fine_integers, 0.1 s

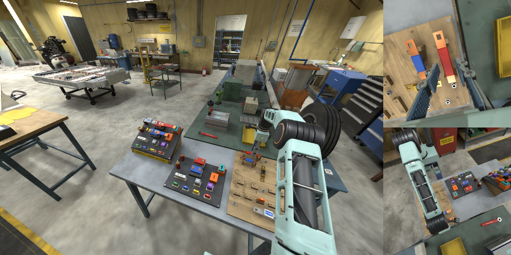R 696 7 71, 0 0 -100, 100 1 0, 40. Base. Camera 1 168 691, 75 30 -59, 37 -93 0
69600,719,7101,-22060,-22327,20,3987,0,0,0

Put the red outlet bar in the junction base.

69600,719,6001,-22075,-22331,-1,3987,0,14,1
